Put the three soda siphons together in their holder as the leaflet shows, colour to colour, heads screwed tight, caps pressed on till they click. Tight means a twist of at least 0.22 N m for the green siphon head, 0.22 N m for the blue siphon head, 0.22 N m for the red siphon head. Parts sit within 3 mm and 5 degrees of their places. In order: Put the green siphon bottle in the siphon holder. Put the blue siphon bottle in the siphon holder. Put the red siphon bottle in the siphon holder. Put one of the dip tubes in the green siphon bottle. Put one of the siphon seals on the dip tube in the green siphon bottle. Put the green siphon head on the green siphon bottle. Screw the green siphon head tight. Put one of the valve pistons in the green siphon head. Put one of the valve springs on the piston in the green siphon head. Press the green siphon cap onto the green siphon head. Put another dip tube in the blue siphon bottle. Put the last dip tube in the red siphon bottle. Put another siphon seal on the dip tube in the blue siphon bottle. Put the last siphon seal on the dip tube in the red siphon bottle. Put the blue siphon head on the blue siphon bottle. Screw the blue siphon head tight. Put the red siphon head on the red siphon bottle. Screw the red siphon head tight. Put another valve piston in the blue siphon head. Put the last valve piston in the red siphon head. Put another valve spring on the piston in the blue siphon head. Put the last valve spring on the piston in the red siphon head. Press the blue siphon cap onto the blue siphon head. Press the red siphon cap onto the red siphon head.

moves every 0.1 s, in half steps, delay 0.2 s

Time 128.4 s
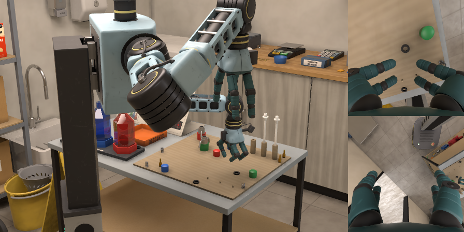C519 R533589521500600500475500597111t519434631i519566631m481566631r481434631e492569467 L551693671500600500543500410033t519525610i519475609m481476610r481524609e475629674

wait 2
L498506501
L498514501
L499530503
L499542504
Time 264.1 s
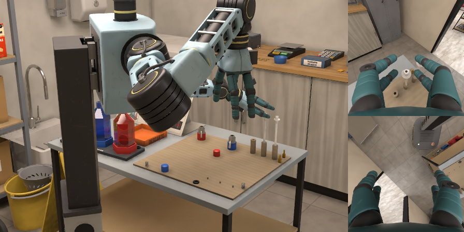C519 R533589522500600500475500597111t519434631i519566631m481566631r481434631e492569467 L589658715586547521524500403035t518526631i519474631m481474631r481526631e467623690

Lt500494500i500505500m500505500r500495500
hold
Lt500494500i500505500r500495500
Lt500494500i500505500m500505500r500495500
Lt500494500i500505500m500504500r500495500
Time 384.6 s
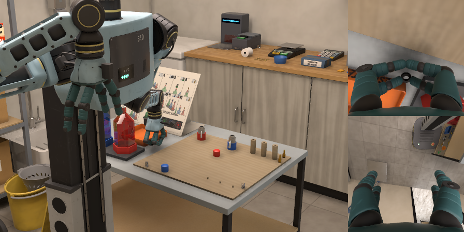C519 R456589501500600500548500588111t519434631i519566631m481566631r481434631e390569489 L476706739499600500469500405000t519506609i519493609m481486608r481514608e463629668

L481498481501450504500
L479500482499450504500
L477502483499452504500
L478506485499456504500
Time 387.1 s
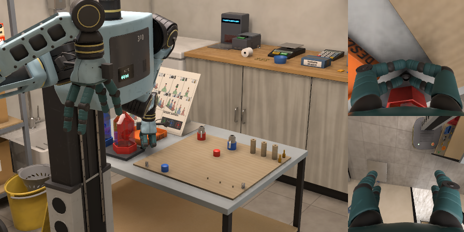C519 R456589501500600500548500588111t519434631i519566631m481566631r481434631e390569489 L469707734495600498522499402000t519506609i519493609m481486608r481514608e465632662

Lt500514500i500484500m500490501r500509501
Lt500514500i500486500
hold
Lt500504500i500497500
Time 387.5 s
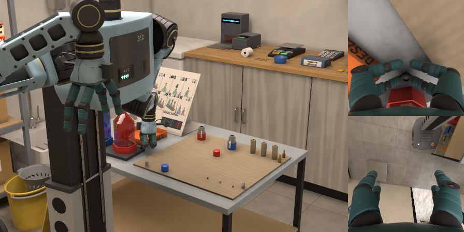C519 R456589501500600500548500588111t519434631i519566631m481566631r481434631e390569489 L469708734495600498522499402020t519518609i519482609m481480608r481520609e465632662

Li500499500
hold
hold
L502498499
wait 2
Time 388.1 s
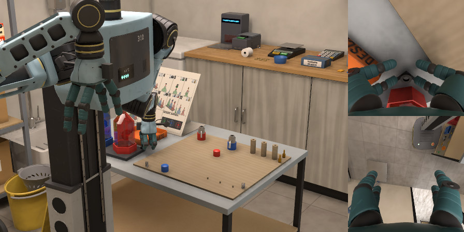C519 R456589501500600500548500588111t519434631i519566631m481566631r481434631e390569489 L469708734495600498522499402031t519524609i519477609m481476609r481523609e465632662

hold
L500502500
L498506501
L498508501
L497510499
L499508498
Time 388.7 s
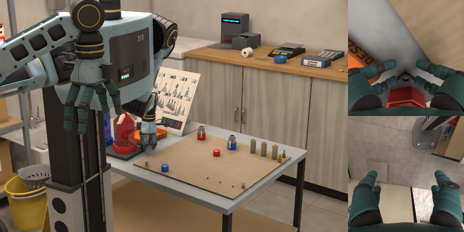C519 R456589501500600500548500588111t519434631i519566631m481566631r481434631e390569489 L469708734495600498522499402031t519524609i519477609m481476609r481523609e465632662

L499508498
hold
hold
hold
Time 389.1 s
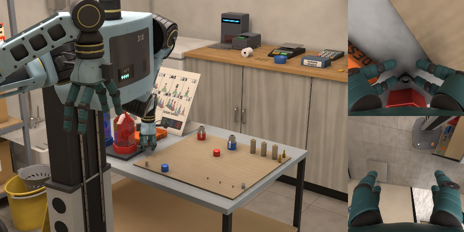C519 R456589501500600500548500588111t519434631i519566631m481566631r481434631e390569489 L468709733495600498522499402031t519524609i519477609m481476609r481523609e466632662

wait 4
Lt500495500i500505500m500505500r500495500
hold
Lt500495500i500505500
Lt500495500i500505500m500505500r500495500
Lt500495500i500505500m500505500r500495500
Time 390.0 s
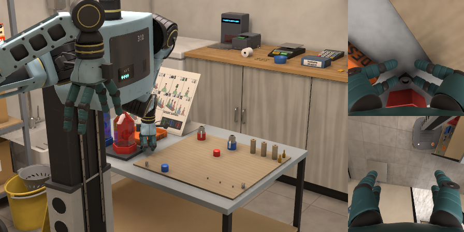C519 R456589501500600500548500588111t519434631i519566631m481566631r481434631e390569489 L468709733495600498522499402023t519520609i519480609m481480609r481520609e466632662

Lt500495500i500505500m500500501r500500501
Lt500495500i500505500m500499500r500501500
Lt500495500i500505500
Lt500495500i500505500
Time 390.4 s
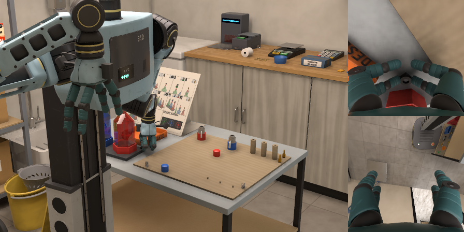C519 R456589501500600500548500588111t519434631i519566631m481566631r481434631e390569489 L468709733495600498522499402012t519514609i519486609m481482610r481518610e466632662

Lt500495500i500505500
Lt500495500i500505500
Lt500496500i500505500
Lt500500499i500501499m500502499r500498499
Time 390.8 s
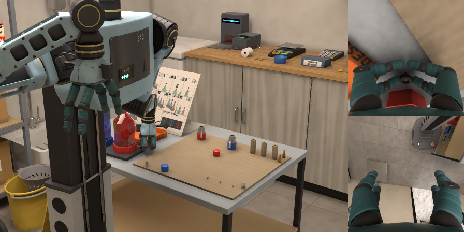C519 R456589501500600500548500588111t519434631i519566631m481566631r481434631e390569489 L468709733495600498522499402000t519508609i519491609m481481609r481518609e466632662

Li500501498m500503498r500497498
Lt500500499
Lt500498499i500503498m500505498r500495498
Lm500504499r500496499
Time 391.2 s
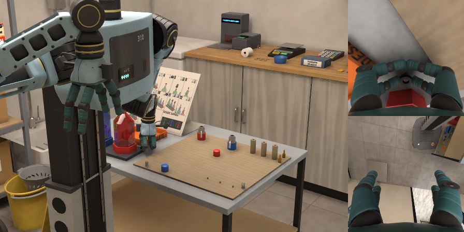C519 R456589501500600500548500588111t519434631i519566631m481566631r481434631e390569489 L468709733495600498522499402000t519507608i519493608m481482608r481517608e466632662

Li500502499m500503499r500497499
hold
Lm500502499r500498499
hold
hold
hold
hold
hold
hold
hold
hold
hold
hold
hold
Li500501499
Lt500499499
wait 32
L500498500
L502494499
L503488501
L505484502
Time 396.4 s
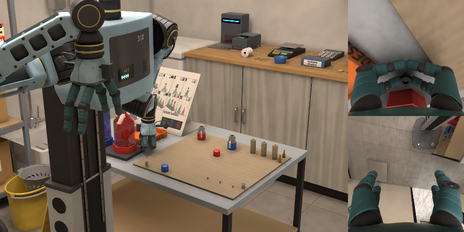C519 R456589501500600500548500588111t519434631i519566631m481566631r481434631e390569489 L468709733495600498522499402000t519506608i519493608m481483608r481516608e465632662

L505482502
L505486502
L504490501
hold
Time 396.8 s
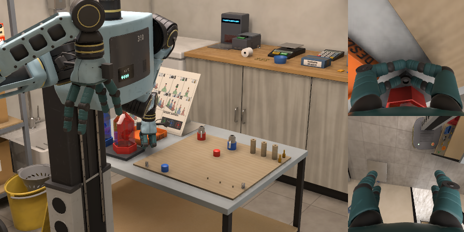C519 R456589501500600500548500588111t519434631i519566631m481566631r481434631e390569489 L469707734495600498522500402000t519506608i519493608m481483608r481516608e465632661

hold
L500500500
hold
hold
hold
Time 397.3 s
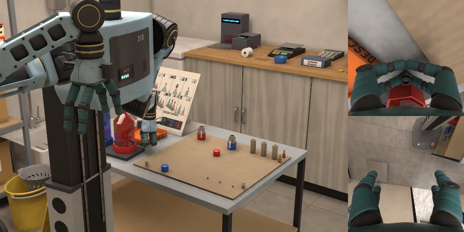C519 R456589501500600500548500588111t519434631i519566631m481566631r481434631e390569489 L469706734495600498522499402000t519506608i519493608m481483608r481516608e465632661

L503490501
L505478502
L510458503
L514440504
L513420502t500499500i500502499
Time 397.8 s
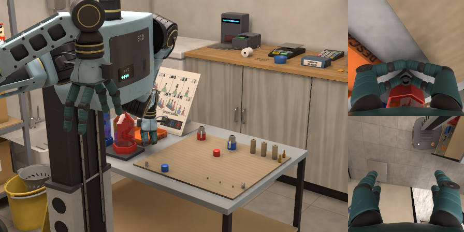C519 R456589501500600500548500588111t519434631i519566631m481566631r481434631e390569489 L470703734495600499522500402000t519506608i519493608m481483608r481516608e465632661

L510404503
L503394503501500502500
L499388503
L493388498
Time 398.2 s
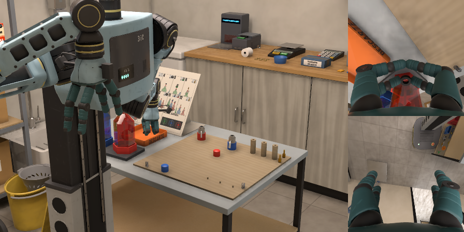C519 R456589501500600500548500588111t519434631i519566631m481566631r481434631e390569489 L472688734495600499522500402000t519506609i519493608m481483608r481516608e462631660

L486390496
L477394495
L470400493i500501499
L461412492
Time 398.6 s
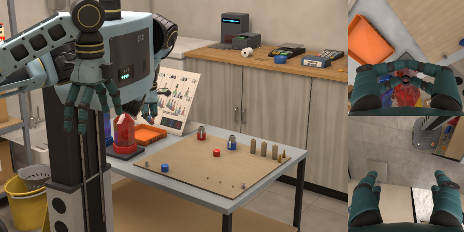C519 R456589501500600500548500588111t519434631i519566631m481566631r481434631e390569489 L470670734495600500522501402000t519506609i519493608m481483608r481516608e459629661

L454424491e461476509
L445444489i500502499e454474501
L441460489e453474493
L438480488
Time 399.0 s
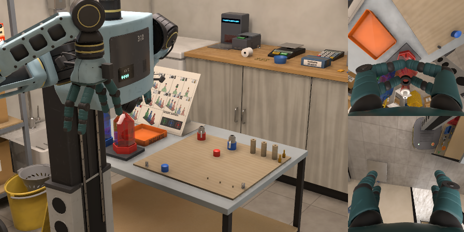C519 R456589501500600500548500588111t519434631i519566631m481566631r481434631e390569489 L462656732495600500522501402000t519506609i519493608m481483608r481516608e453626662

L443494488
L452506489
L465510491e497500486
L477510495e508506493
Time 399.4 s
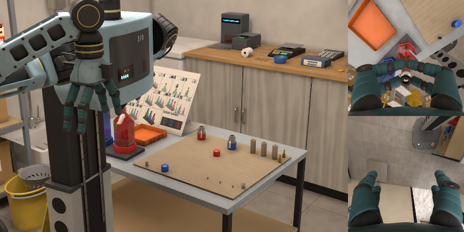C519 R456589501500600500548500588111t519434631i519566631m481566631r481434631e390569489 L453654730495600499522500402000t519506609i519493608m481483608r481516608e448623659

L489508498e516510497
L496506499
L498504501
hold
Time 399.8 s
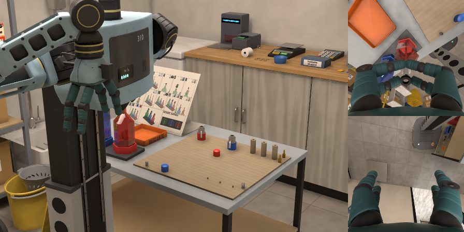C519 R456589501500600500548500588111t519434631i519566631m481566631r481434631e390569489 L449655730495600499522500402000t519506609i519493608m481483608r481516608e449624658

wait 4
L502502499
L502506499
L504508501
L504510501
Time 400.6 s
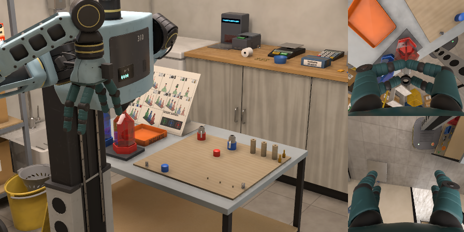C519 R456589501500600500548500588111t519434631i519566631m481566631r481434631e390569489 L449656730495600499522500402000t519506609i519493608m481483608r481516608e449624658

L504510501
hold
L502504499
L502502499
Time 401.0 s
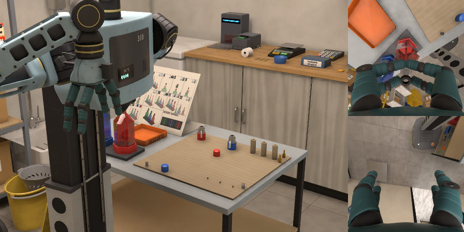C519 R456589501500600500548500588111t519434631i519566631m481566631r481434631e390569489 L450657730495600499522500402000t519506609i519493608m481483608r481516608e450625658

hold
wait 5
L501502502500502500500
L501502502500506500500
L502504499500512500500e506504500
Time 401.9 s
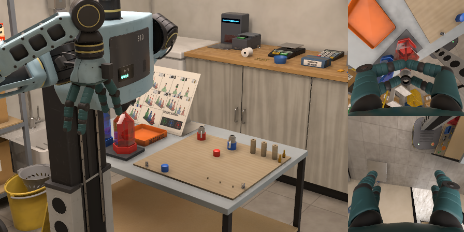C519 R456589501500600500548500588111t519434631i519566631m481566631r481434631e390569489 L450658730495600499522500402000t519506609i519493608m481483608r481516608e450625657

L501504497500518500500
L503504497500524500500e511508496
L503504497500530500500e513510495
L502504495500534500500e518512496
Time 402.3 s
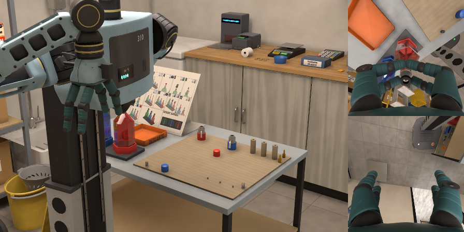C519 R456589501500600500548500588111t519434631i519566631m481566631r481434631e390569489 L450658729495600500513500401000t519506609i519493608m481483608r481516608e450625657

L501504496500536500500e517512494
L501504496498536501500
L501506496498534501500e504504492
L501508496498528501500
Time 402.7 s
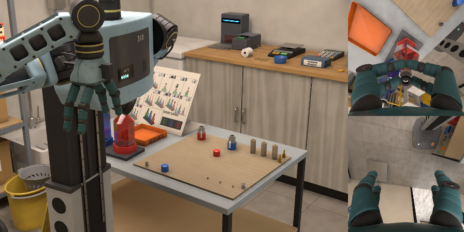C519 R456589501500600500548500588111t519434631i519566631m481566631r481434631e390569489 L450659729495600501493500400000t519506609i519493608m481483608r481516608e453627656

L501508497500524500500e508506493
L502510499500520500500e511506494
L502506499500516500500e514508497
L502504499500510500500
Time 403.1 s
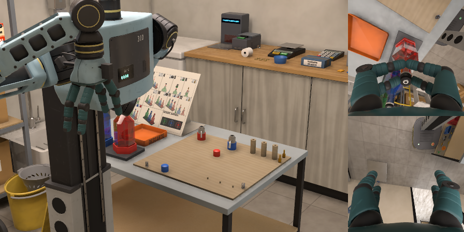C519 R456589501500600500548500588111t519434631i519566631m481566631r481434631e390569489 L449660728495600501479500402000t519506609i519493608m481483609r481516609e453627655

L502502499500506500500
hold
hold
hold
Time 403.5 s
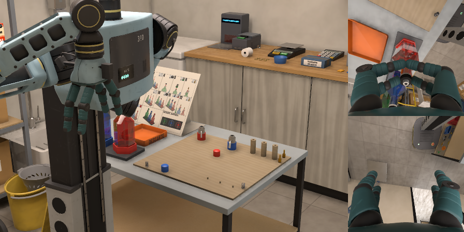C519 R456589501500600500548500588111t519434631i519566631m481566631r481434631e390569489 L450660728495600501473500404000t519506609i519493608m481483609r481517609e455628654

Lt500501502i500500502m500501502r500499502
Lt500511513i500488514m500491513r500509513
Lt500531523i500466524m500472522r500528522
Lt500548520i500449520m500460520r500541520
Lt500548509i500453510m500463511r500537511
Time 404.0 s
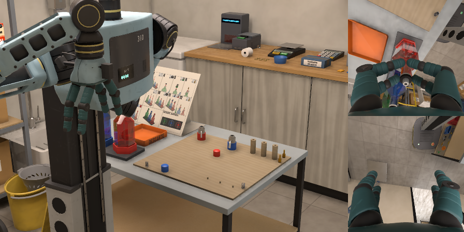C519 R456589501500600500548500588111t519434631i519566631m481566631r481434631e390569489 L450660728495600501473500404019t519518622i519483621m481474621r481526621e455628654

hold
Li500484498m500489499r500511499
Lm500494499r500507499
Lm500496499
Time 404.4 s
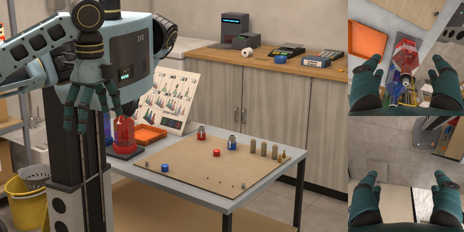C519 R456589501500600500548500588111t519434631i519566631m481566631r481434631e390569489 L450660728495600501473500404109t519564632i519439632m481439632r481561632e455628654

L500496500t500489499i500511499m500511499r500489499
L500488500t500489500i500512500m500511500r500489500
L503472501500502500500t500490499i500511499m500511499r500489499e501500510
L506458504t500489499i500510499m500510499r500490499e486490515
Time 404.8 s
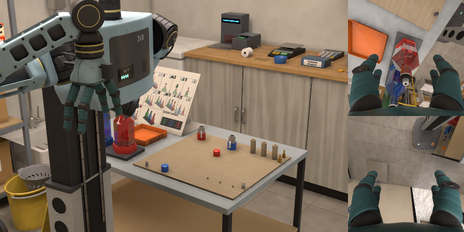C519 R456589501500600500548500588111t519434631i519566631m481566631r481434631e390569489 L449660728495600501473500404099t519557631i519442632m481443632r481557632e454628654

L515448514500506500500t500489500i500511500m500511500r500489500e461472522
L530442525500510500500t500488500i500512500m500512500r500488500e439454532
L549452538500518500500t500487500i500512500m500512500r500488500e436446546
L571472551499524498500t500488500i500512500m500512500r500488500e446444559
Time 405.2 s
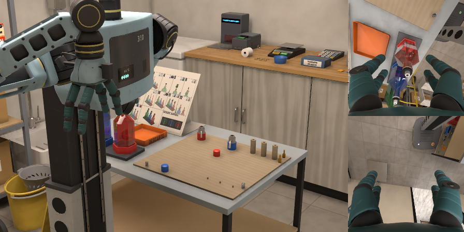C519 R456589501500600500548500588111t519434631i519566631m481566631r481434631e390569489 L452652729495600502470500405074t519544631i519454631m481455631r481545631e450625658

L589498560499530496500t500489500i500512500m500512500r500488500e467452569
L601518564499534496500t500495500i500510500m500505500r500495500e486458575
L608534562499538496500t500496500i500505500m500505500r500495500e509474573
L613540556499540498500t500497499i500504499m500505499r500495499
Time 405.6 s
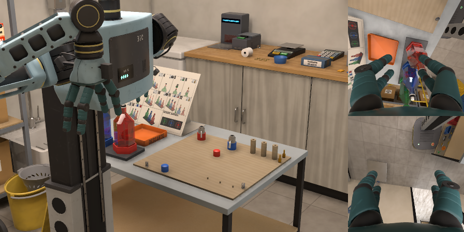C519 R456589501500600500548500588111t519434631i519566631m481566631r481434631e390569489 L464649738495600502455500410047t519531631i519467631m481467631r481533631e443617669

L615542551499540498500t500488497i500516496m500518496r500481496
L619542543501540497500t500496499i500507499m500507499r500493499
L621544538501540496500t500503501i500498501m500498501r500502501
L623544531501542496500t500506502
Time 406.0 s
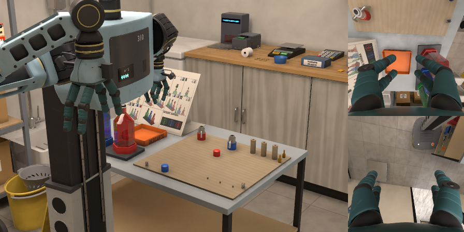C519 R456589501500600500548500588111t519434631i519566631m481566631r481434631e390569489 L483656747496600502437499423029t519523629i519478629m481478629r481521629e449615680

L624544522499542496500r500506501
L624542514499544498500
L625542505501542497500
L625544499501542497500
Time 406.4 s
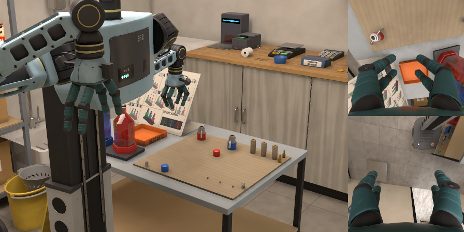C519 R456589501500600500548500588111t519434631i519566631m481566631r481434631e390569489 L503664751498600501420499440041t519529631i519471631m481472631r481528631e460616689

L626544490501542497500
L625544482499542498500
L622544474499540498500
L620546469499540498500
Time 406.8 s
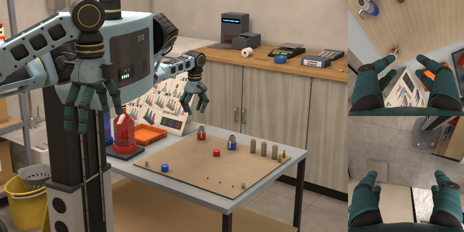C519 R456589501500600500548500588111t519434631i519566631m481566631r481434631e390569489 L524671750499600501408499461042t519529631i519471631m481471631r481529631e471616694

L618546461499538498500
L616546455499538496500
L609542454499534496500
L598538453499532498500
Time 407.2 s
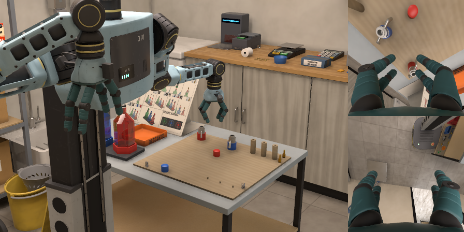C519 R456589501500600500548500588111t519434631i519566631m481566631r481434631e390569489 L543679743499600501402499482042t519529631i519471631m481471631r481529631e484617696

L577530460499526498500
L555522470499518498500
L534512482499510498500
L518508490499506498500
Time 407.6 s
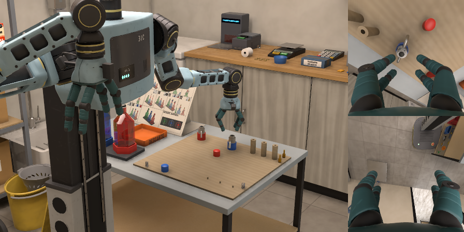C519 R456589501500600500548500588111t519434631i519566631m481566631r481434631e390569489 L557685737499600500400499498042t519529631i519471631m481471631r481529631e495617695

hold
hold
hold
hold
